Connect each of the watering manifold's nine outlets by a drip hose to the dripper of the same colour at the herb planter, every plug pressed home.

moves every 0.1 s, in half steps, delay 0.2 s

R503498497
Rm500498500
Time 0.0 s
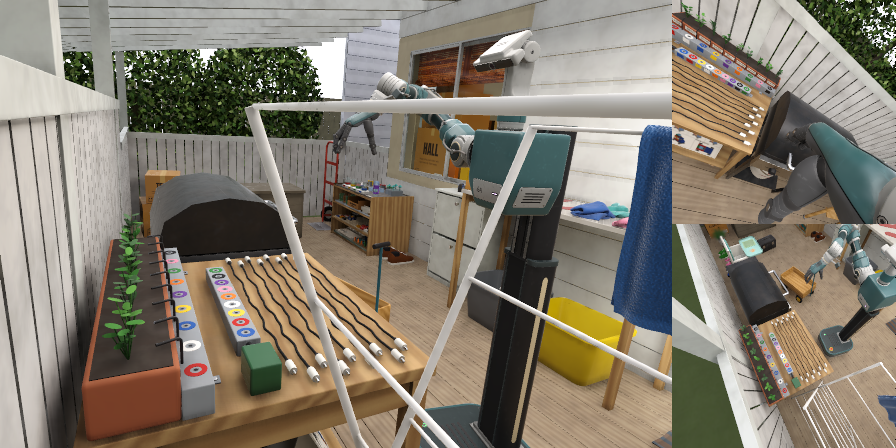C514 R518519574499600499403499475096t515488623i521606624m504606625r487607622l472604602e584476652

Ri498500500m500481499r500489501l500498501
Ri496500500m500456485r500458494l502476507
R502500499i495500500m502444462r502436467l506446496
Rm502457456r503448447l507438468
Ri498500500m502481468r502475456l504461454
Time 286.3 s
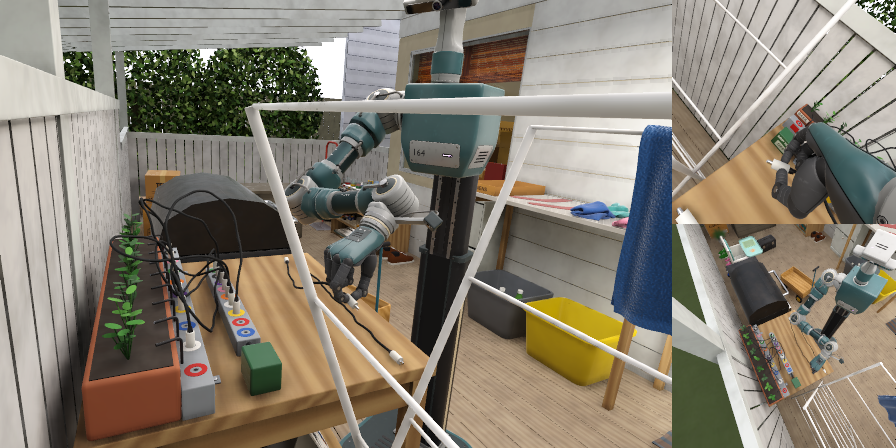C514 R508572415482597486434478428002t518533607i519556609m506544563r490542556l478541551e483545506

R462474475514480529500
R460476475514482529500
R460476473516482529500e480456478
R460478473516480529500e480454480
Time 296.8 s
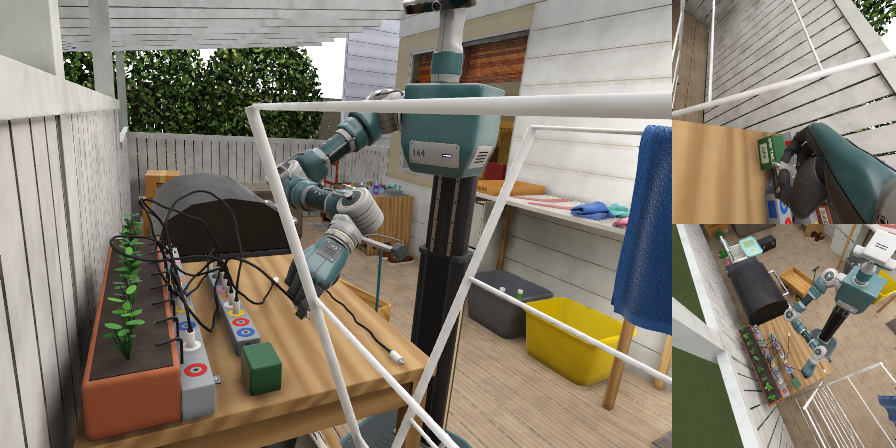C514 R492580413463593494471483406001t515534607i519556610m506545562r490544555l478542551e475541512

R521520515489514466500
R518522514489514466500
R518524514489514466500
R515530509489512466500
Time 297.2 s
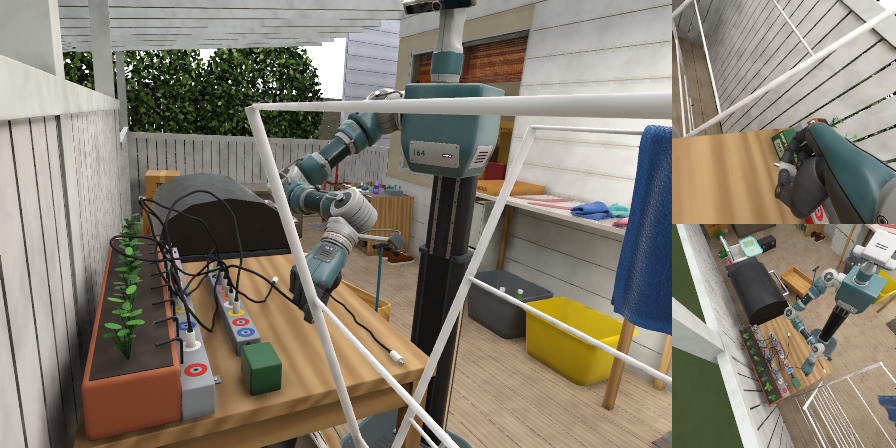C514 R497585416486598489457484411001t515534607i519556610m506545562r490544555l478542550e476545519

R513534503489512466500
R508536500489514468500
R506538498491514467500
R506538498492512469500e510516522
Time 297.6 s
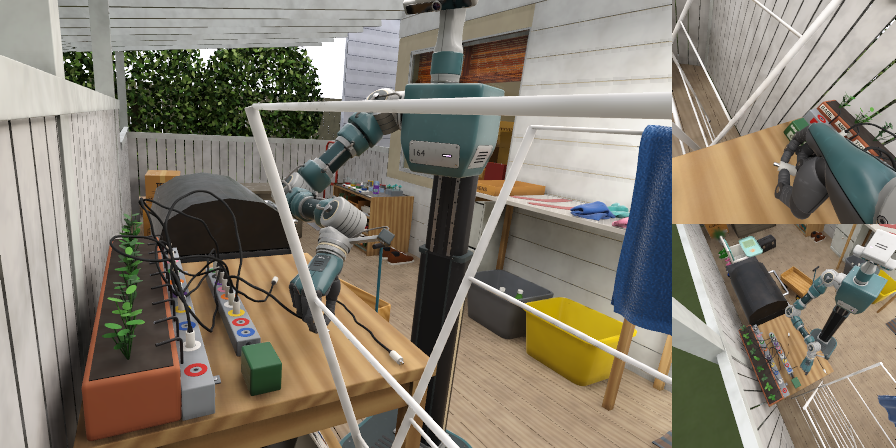C514 R500591417510598482446490417001t515534607i519556610m506545562r490544555l478542550e478551526

R504538499490512471500e509514520
R504532499492510477500
R504526501493508483500
R502514501
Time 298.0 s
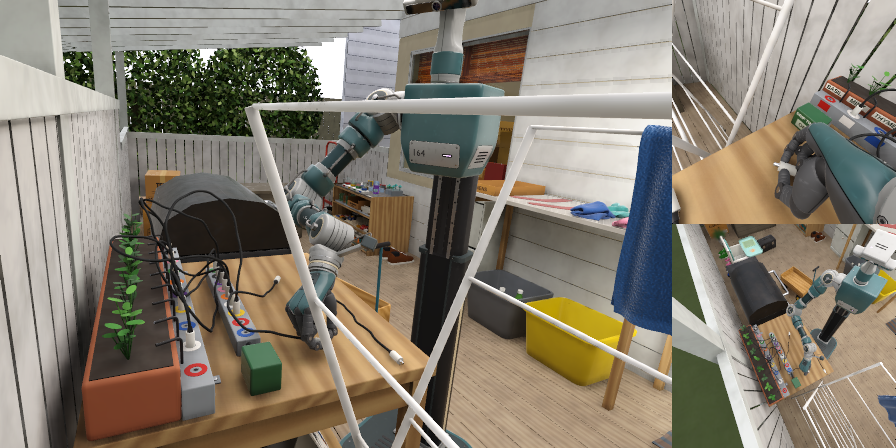C514 R501599417529592474437498422001t515534607i519556610m506545562r490544555l478542550e481554530

Rt501514490
R502500499500500500500
hold
hold
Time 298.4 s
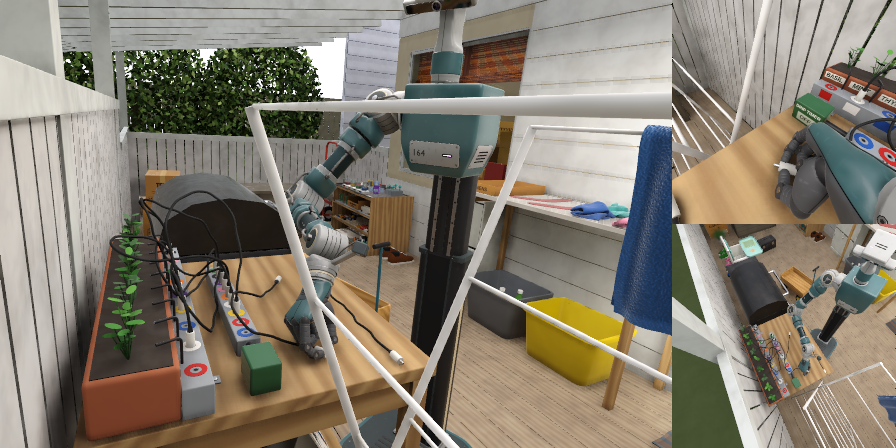C514 R502602417533590471435500424001t515534607i519556610m506545562r490544555l478542550e482555531

Rt501511493i502487492
Rt500504498i500495498
R502500501t500499500i500501500
Rt501498500
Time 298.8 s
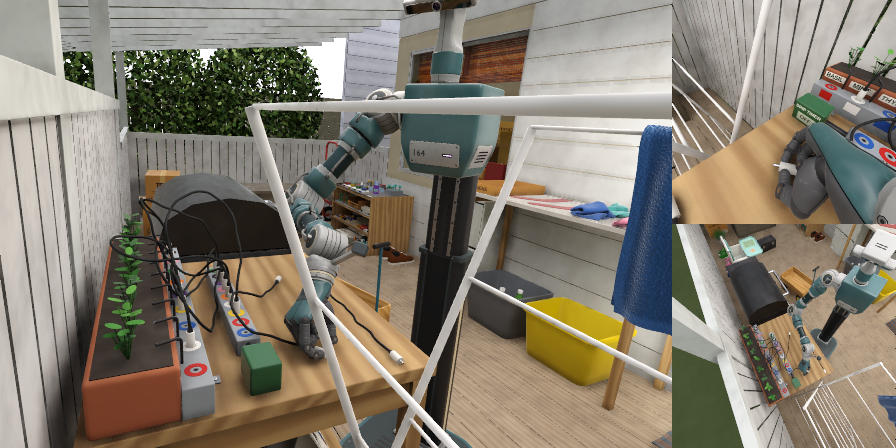C514 R502602416534590471435500424001t514534607i518556610m506545562r490544555l478542550e482555531

Rt501498500i501502500
Rt500497500i500502500
Rt500494500i499507499m500499502r500499501l500499501
Rt501490500i498511497m500499506r500496503l501497503
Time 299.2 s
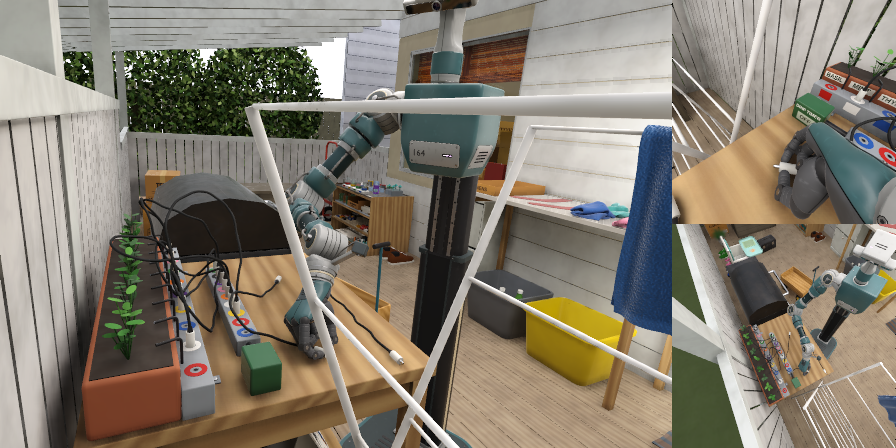C514 R502602417534590471435500424005t514532607i519558611m506545562r490544555l478542550e482555531

Rt503491501i499510496r500497506l500499504
Rt502497500i499504498m500500506r500498507l501498504
Rt502503500i500498500m500500507r500500508l501499507
Rt501505498i500496499r500500505l501499505
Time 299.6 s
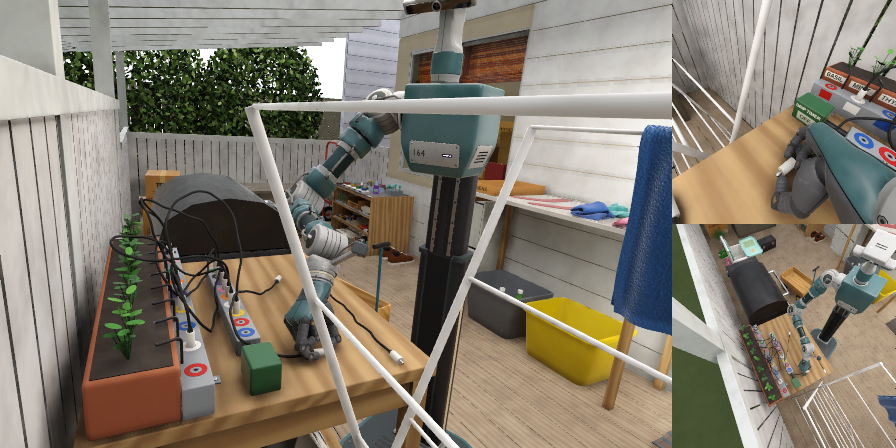C514 R502602417534590471435500424019t516522607i517569607m506544568r490540560l478540554e482555531

Rt501509497i501492497m500500501r500501500l500500501
R502494499t501513495i502489495m500500497r500500497l501500497
R502488499t501511496i502490496l501500497
R502476499t501507498i501494498m500500497r500500497l501501497
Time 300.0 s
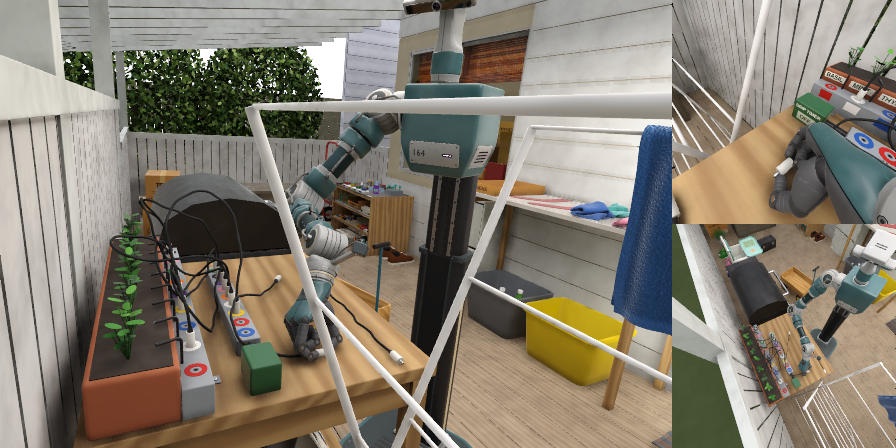C514 R502602417534590471435500424011t517528605i518564606m507544572r490541565l479539558e482555531

R504468499t499493503i498507504m500499503r500500502l500500502
R504476499t499491504r500500502l500500502
R502490501r500499503l500499503
Rm500501502r500500502l500500502
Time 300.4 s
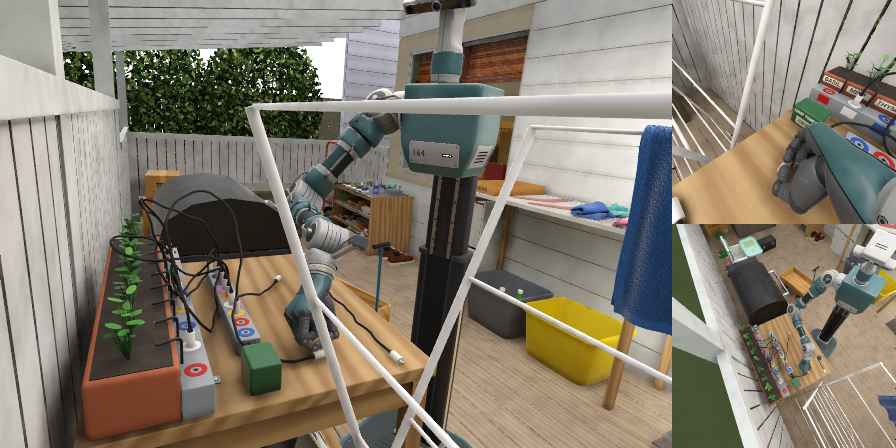C514 R502597416533590471435500424004t518533604i518561606m507543571r490540563l479539556e480554531

Ri500501500
hold
hold
R504502499
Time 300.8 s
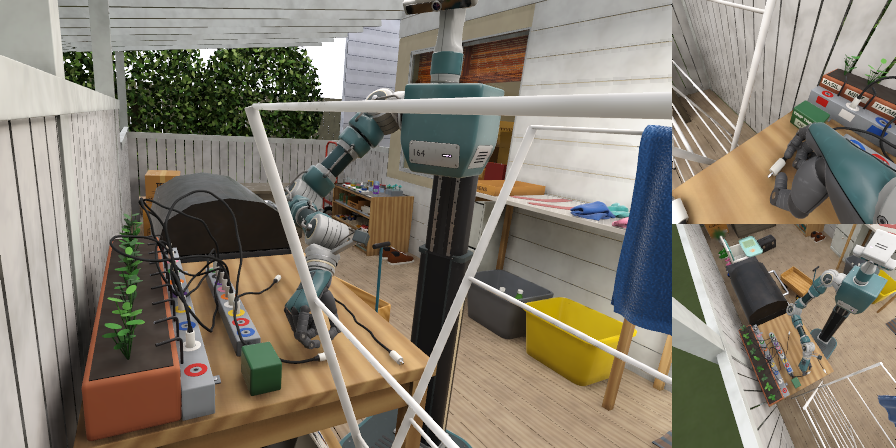C514 R502596417534590471435500424012t517528606i517566608m507544574r490540566l479539559e480554531

hold
hold
R502500501
hold
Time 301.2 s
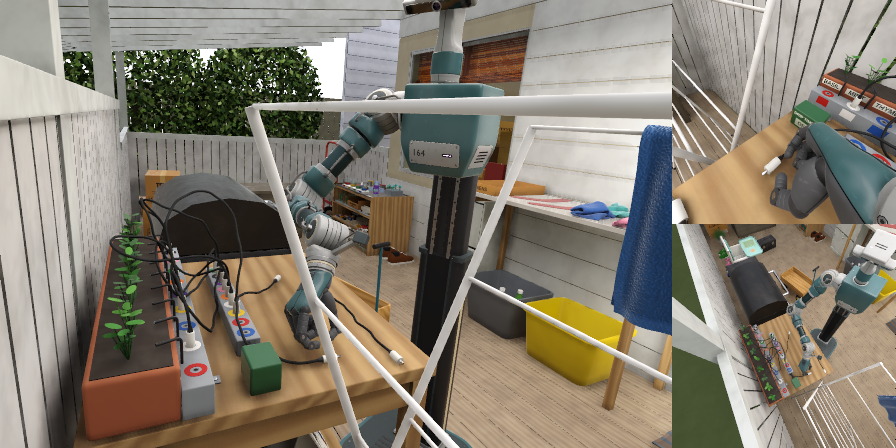C514 R502597416534590471435500424012t517528606i517566608m507544574r490540566l479539559e480554531

hold
hold
hold
hold
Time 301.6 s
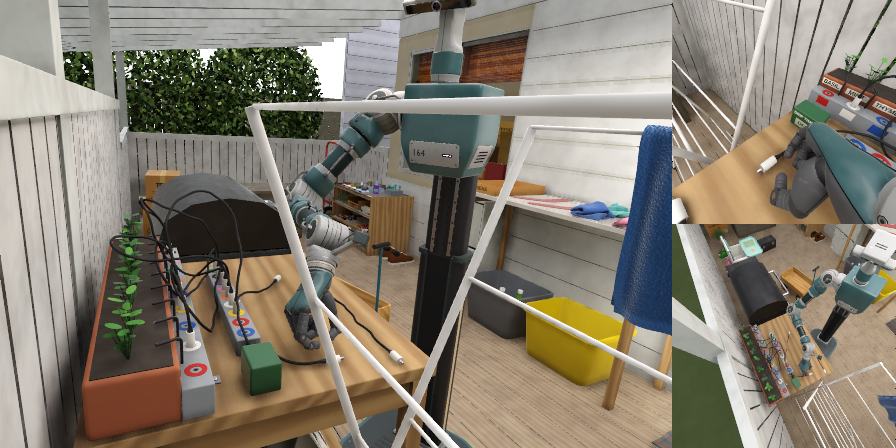C514 R502597417534590471435500424012t517528606i517566608m507544574r490540566l479539559e480554531

hold
hold
hold
hold
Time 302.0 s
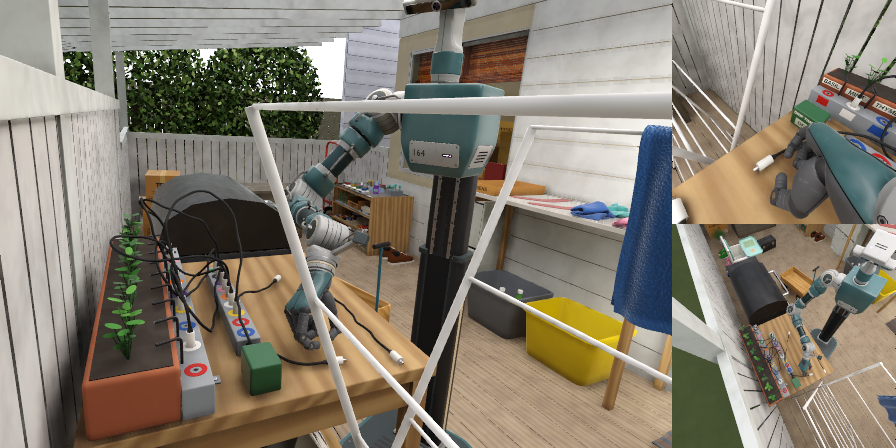C514 R502597417534590471435500424012t517528606i517566608m507544574r490540566l479539559e480554531

hold
hold
hold
hold
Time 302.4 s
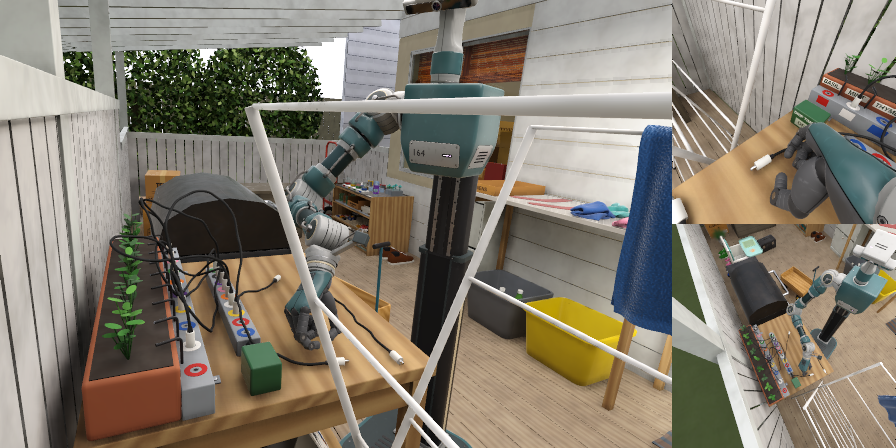C514 R502597417534590471435500424012t517528606i517566608m507544574r490540566l479539559e480554531

hold
hold
hold
hold
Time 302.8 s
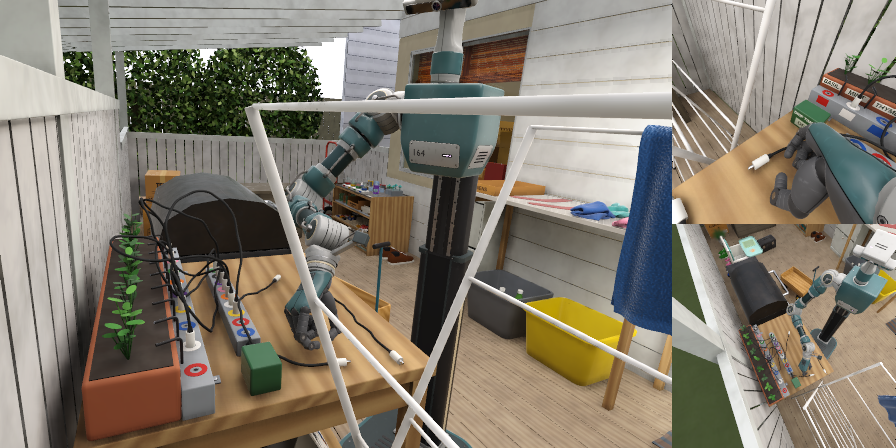C514 R502597417534590471435500424012t517528606i517566608m507544574r490540566l479539559e480554531

hold
hold
hold
hold
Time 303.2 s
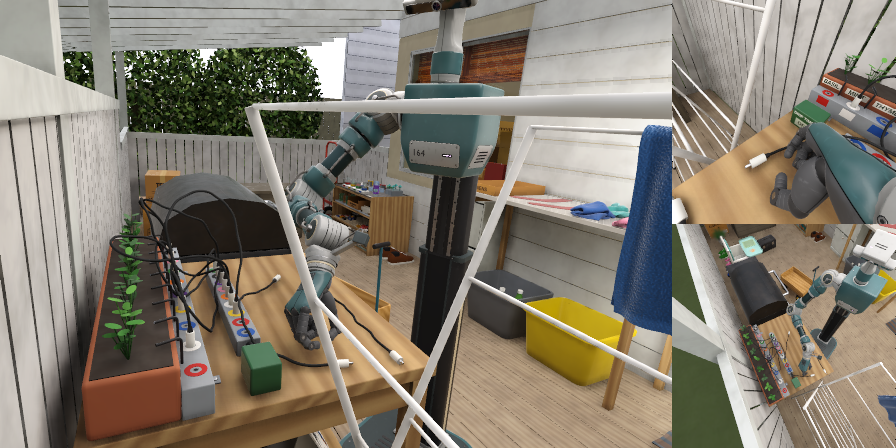C514 R502597417534590471435500424012t517528606i517566608m507544574r490540566l479539559e480554531

hold
R503498497500490500500t500501500
R503498495500480500500t501504499i501496499m500500499r500500499
R503496495500472500500t500501500i500499500m499500500r500500501
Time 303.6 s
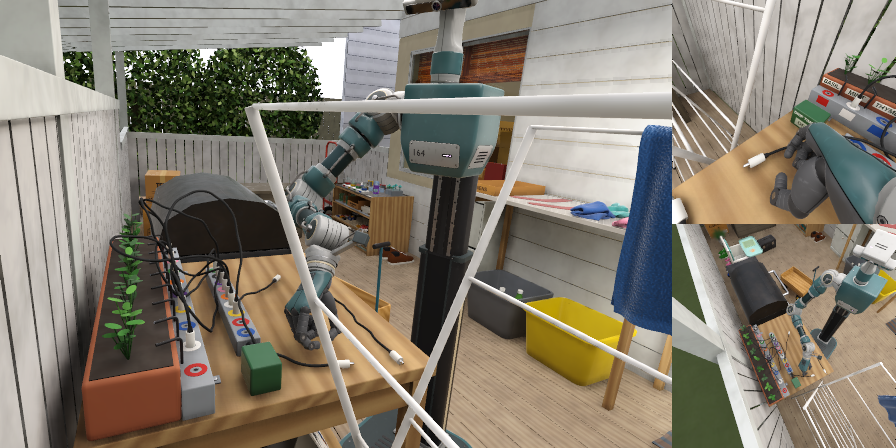C514 R502597417534590472436500423012t517528606i517566608m507544574r490540566l479539559e480553531

R503496495500466500500t501505498i501495498m500500499r500500499
R505498495500462500500t500499501i500501501m500500501r500500501
R502498493500460500500e465454476
R502496493500462500500i499502501
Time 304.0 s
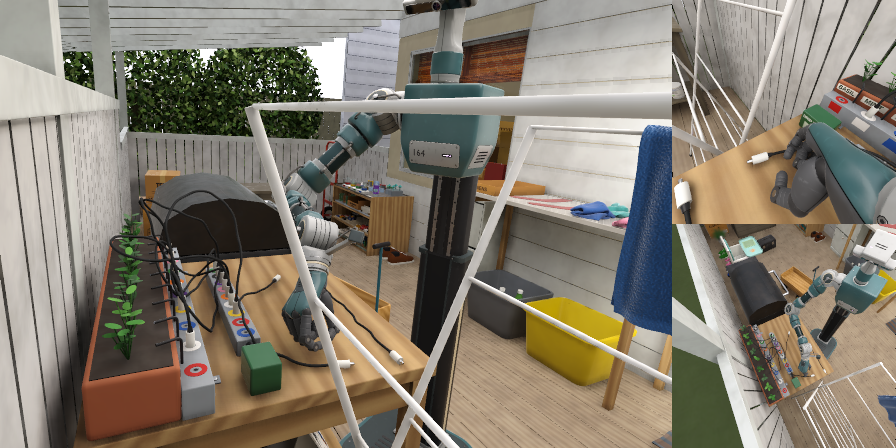C514 R502596416539590480454500411007t518531605i518563607m506544573r490540566l479539559e474547528

R502496493500462500500t500499500
R505498495500462500500
R505496495499462498500
R505496495499462498500
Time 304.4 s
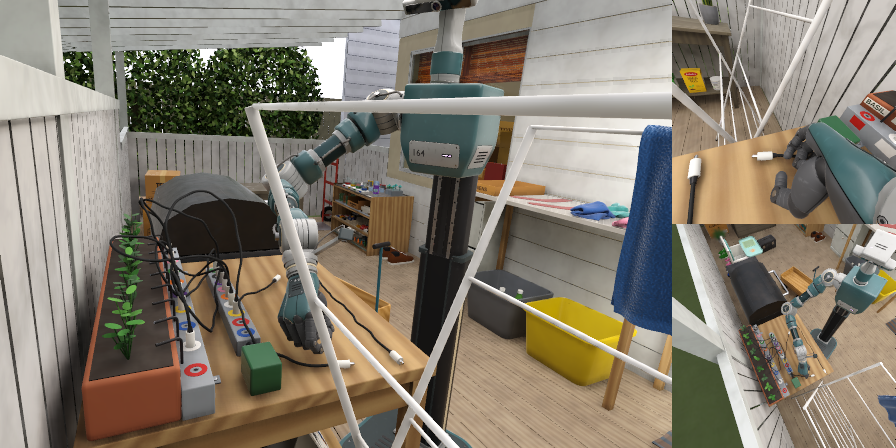C514 R502596415543590492481500402010t518529607i518565608m506544575r490540566l479539559e469539522

R505496495498462501500
R507496494498464501500
R506496492500468500500
R509494485500478500500
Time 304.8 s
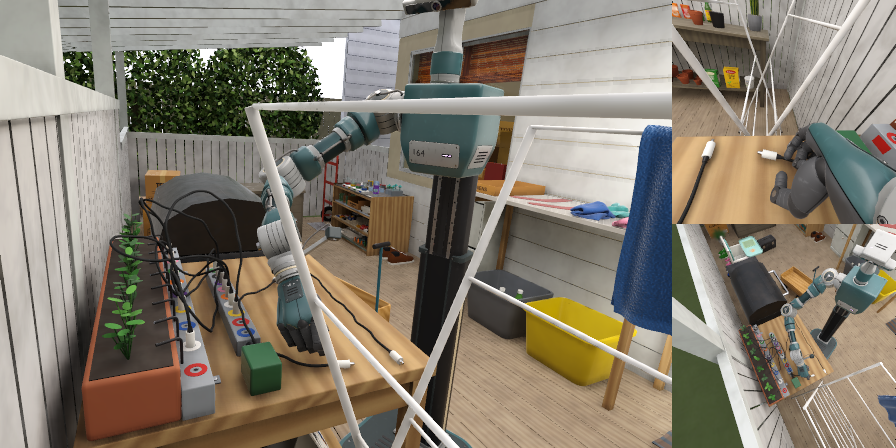C514 R503596414544590503508500400010t518529606i518565608m506544575r490540566l479539559e470537516

R510490477500488500500
R508492483
hold
hold
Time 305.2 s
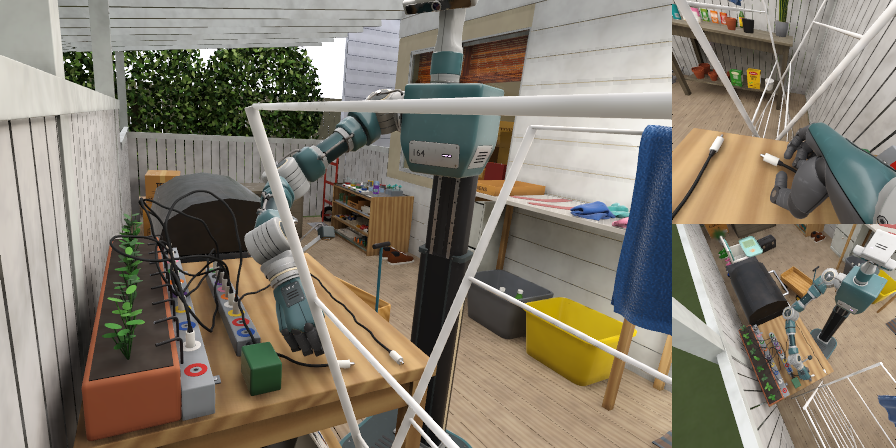C514 R504594410543590510522500402010t518529606i518565608m506544575r490540566l479539559e473537510

hold
hold
R512508499
R522520498500502500500
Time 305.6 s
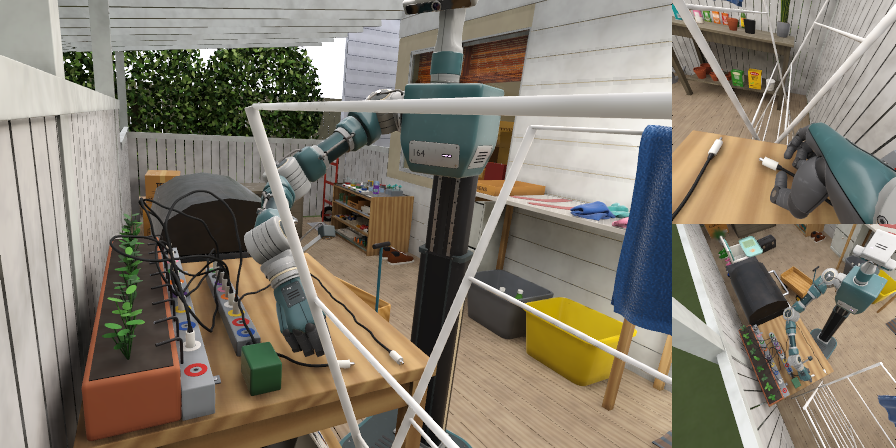C514 R504594410543590510521500402010t518529606i518565608m506544575r490540566l479539559e473537510

R529532499500504500500
R525538500500506500500
R516534500
R508526500e509506496
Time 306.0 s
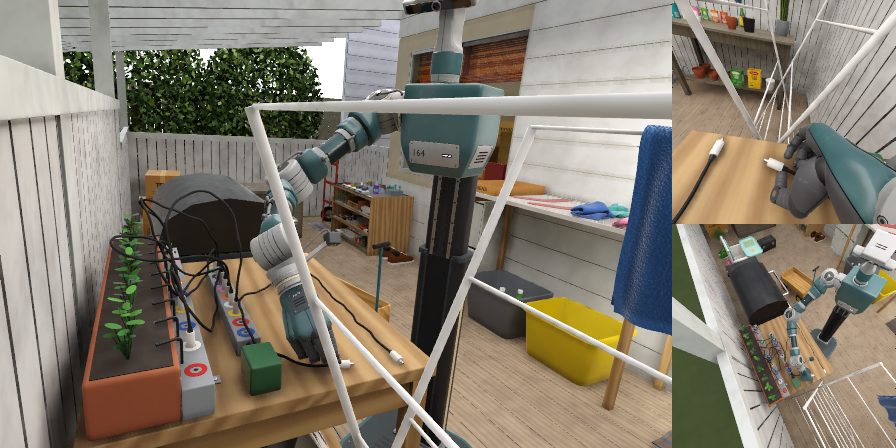C514 R508599410543590509520500402010t518529606i518565608m506544575r490540566l479539559e476540509

R504512499498502501500
hold
hold
Rt499502501i500499501
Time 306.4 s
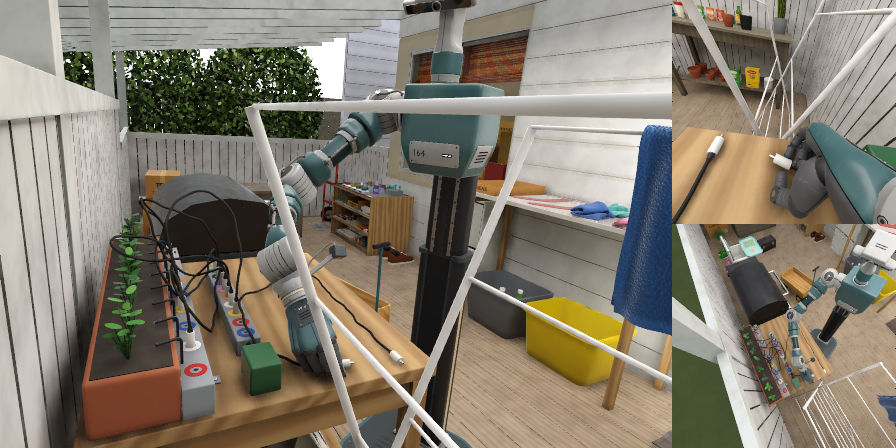C514 R509603409544590507518499402009t518529606i518564607m506544574r490540566l479539559e477541509

Rt499505501i500496501
hold
Ri500495500
R503506503i500495500
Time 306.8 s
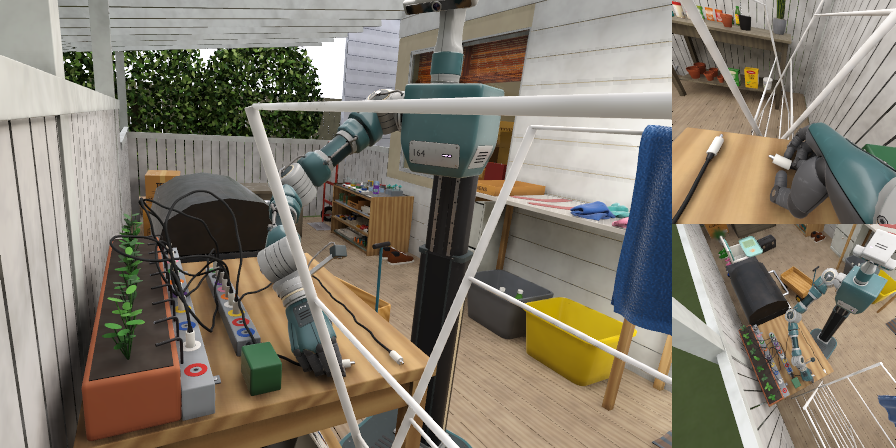C514 R509603409544590507518499402006t518532606i518563608m506544574r490540566l479539559e477541509

Rt499502500i500499500
Rt500501498i501496498m500500499r500500499
Rt500507495i501492495m500500497r500500497l500500498
Rt501511493i503487493
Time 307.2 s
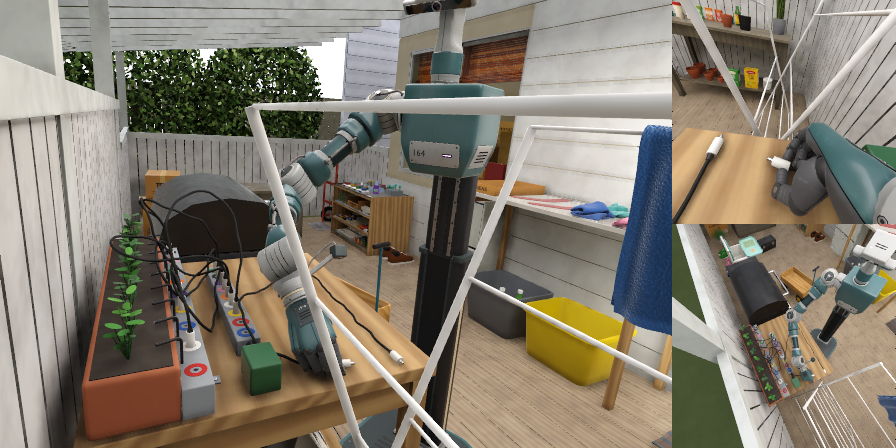C514 R509603409544590507518499402003t518534607i518560608m506544574r490540566l479539559e477541509

Ri502489494m500500497r500500497l501500497
Rt501512495i502488495m500500497r500500497
Rm500500497l501501498
Rm500500497r500500497l500500498
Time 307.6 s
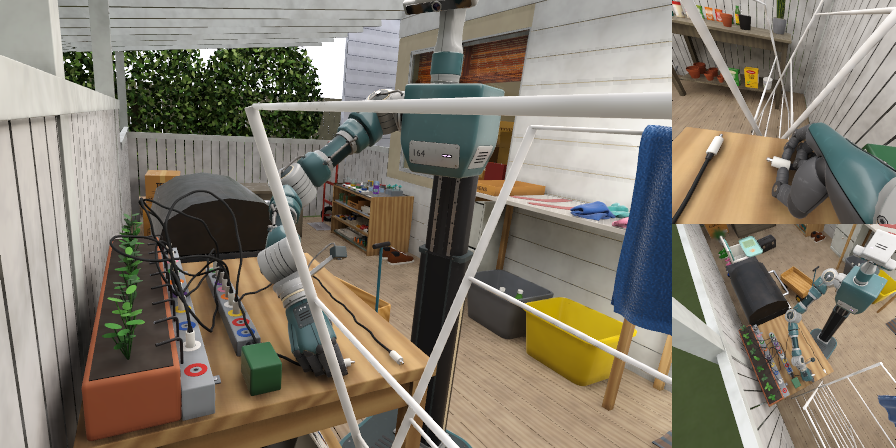C514 R509603409544590507518499402001t518535605i520558606m506544571r490540563l479539557e477541509

Ri499488493m500500497r500500497l500500498
hold
Rm500500497r500501497l500501498
hold
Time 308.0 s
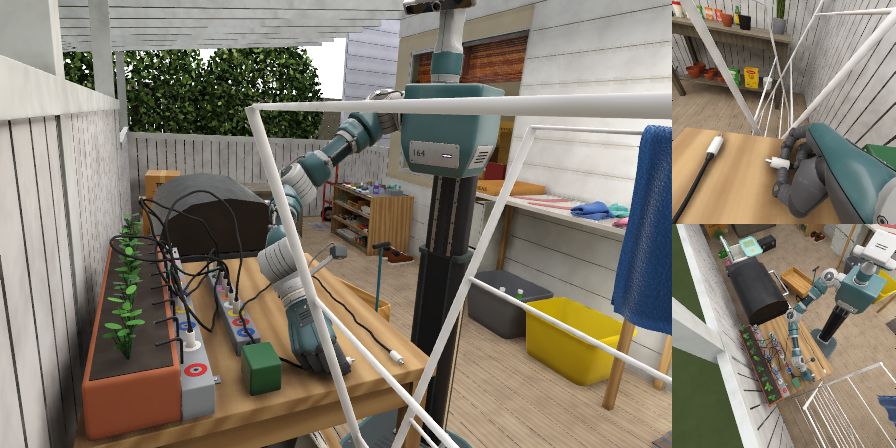C514 R509603409544590507518499402001t518535605i522557607m507544567r491540560l479539554e477541509

R503490503t502512494m500500497l500501498
R503466503501500502500m500501498r499501499
R500436500499500511500t503510494i499490494m500501498r499501499l500501499
R498418499496500524500t502509495i498491495l500501499
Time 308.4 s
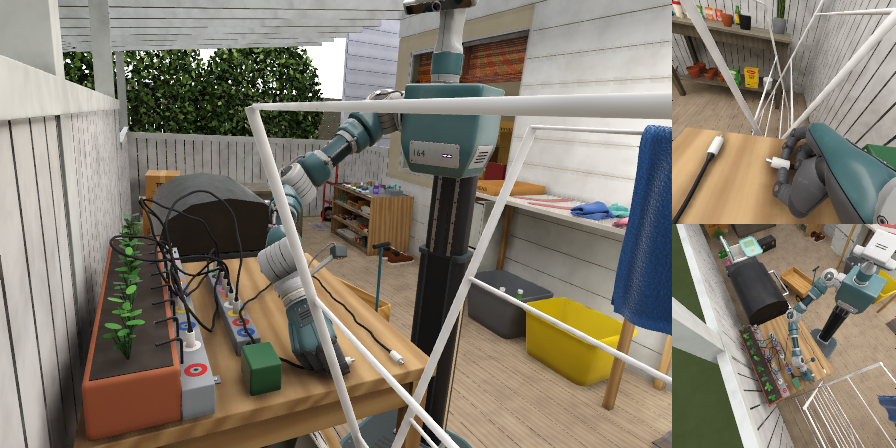C514 R509602410543590508518500402001t518535606i522557607m507544564r491541557l479540552e475539510

R493418496496500532500t502510495i499490495r500501499
R488426493495500536500t502512494i501489494
R480436489495502536500r500501499
R476442488495502536500t502514493i503487493e483450484
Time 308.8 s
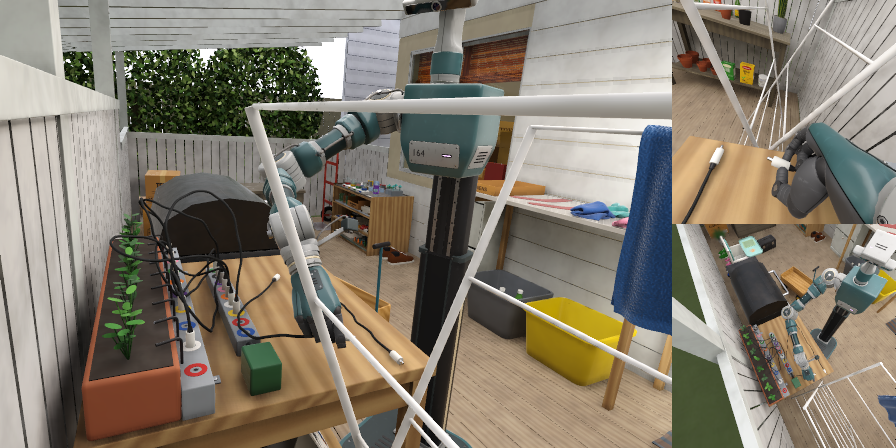C514 R507586409527596505517500402001t519535605i518558607m507545563r490542556l478541551e468529510

R474448486495500536500t501512495i502489495e487452481
R474452486495500536500t500507497i501493497
R472456487495500536500t500505498i501494498r500501500
R471458485495500536500i501494497
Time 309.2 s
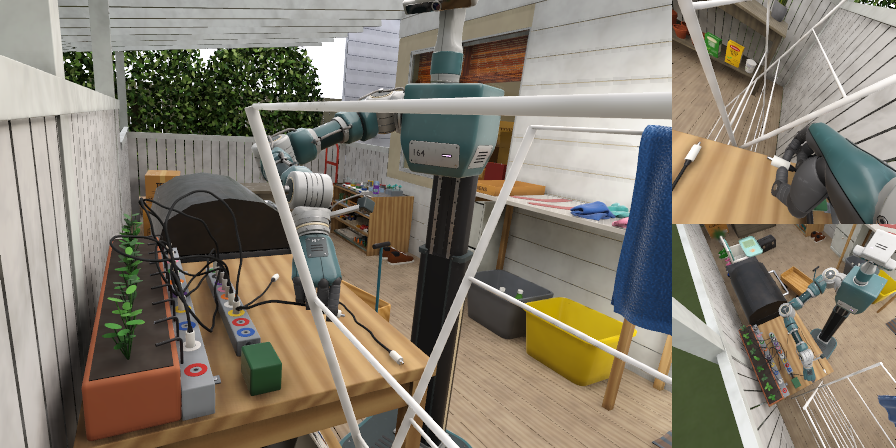C514 R500574406501600501516501401001t519535606i518558608m507545563r490543556l478542551e465519506

R469462483495500536500
R466466482495502536500
R464470481495502536500
R463472479495500536500
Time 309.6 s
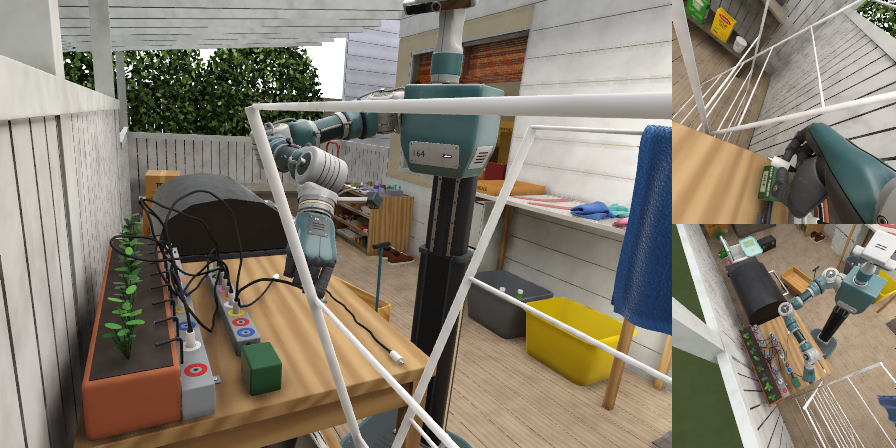C514 R492566403475597497515501401002t519534606i518558608m507545563r490543556l478542551e465513503

R460478480495500536500
R459482478493502537500
R457488476496502538500
R456492474496500538500e513488478
